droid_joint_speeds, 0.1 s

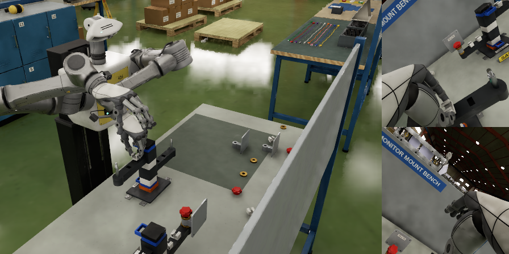R joints 81 106 -54 129 68 -60 57, 586 -409 435, 45 -6 -89, 89 1 45, 104, tips 9 -10 133, 25 112 135, 6 113 135, -11 113 131. L joints 118 5 -81 104 78 -94 126, 449 -262 208, 2 3 -100, -100 -6 -3, 10, tips 15 -31 134, 17 -67 135, 7 -49 67, -11 -47 60. Torso joints 623. Base. Camera 1174 -1084 940, -45 74 -50, 85 52 1

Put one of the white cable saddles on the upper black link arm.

[0.00, 0.00, 0.00, 0.00, 0.00, 0.00, 0.00, 0.00, 0.000, 0.000, 0.000, 0.000, 0.000, 0.000, 0.000, 0.000, 0.000, 0.000, 0.000, 0.000, -0.03, 0.00, -0.03, 0.03, -0.03, 0.01, 0.03, 1.00, 0.000, 0.000, 0.000, 0.000, 0.000, 0.000, 0.000, 0.000, 0.000, 0.000, 0.000, 0.000, 0.000, 0.000, 0.000, 0.00]
